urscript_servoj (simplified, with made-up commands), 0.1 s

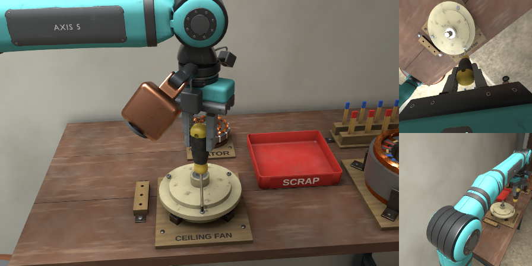R joints -19 3 87 -3 91 115, 649 192 231, 0 -6 -100, 100 -10 0, 31. Camera 841 -394 639, -26 80 -53, 95 30 -3
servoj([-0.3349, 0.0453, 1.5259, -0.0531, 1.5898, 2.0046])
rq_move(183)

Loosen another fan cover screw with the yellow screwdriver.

servoj([-0.3302, 0.0538, 1.5222, -0.0377, 1.6074, 2.4710])
rq_move(205)
